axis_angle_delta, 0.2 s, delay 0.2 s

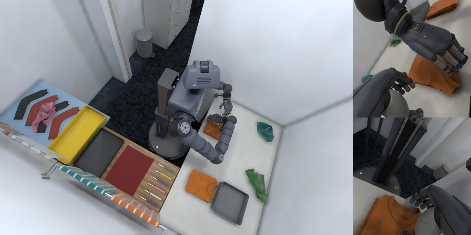R 303 79 858, 9 -2 -100, -96 27 -9, 60, tips 15 9 124, 21 84 125, 4 84 125, -12 85 121, -28 87 109. L 340 211 893, 0 0 -100, -70 71 0, 46, tips 15 -16 124, 21 -77 125, 4 -77 125, -13 -77 122, -28 -80 109. Base. Camera 73 -525 2085, -5 39 -92, 91 40 12

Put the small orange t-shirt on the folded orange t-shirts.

right position: -0.4 0.3 -1.2; rotation: -0.08 -0.13 0.99 11.2; gripper: 6.0; thumb: 0.0 0.1 0.0; index: 0.0 0.0 0.0; middle: 0.0 0.0 0.0; ring: 0.0 0.0 0.0; little: 0.0 0.0 0.0
left position: 0.1 0.1 0.1; rotation: -0.06 0.05 -1.00 0.5; thumb: 0.0 0.0 0.0; index: 0.0 0.0 0.0; middle: 0.0 0.1 0.0; ring: 0.0 0.0 0.0; little: 0.0 0.0 0.0
base: 0.0 0.0 0.0
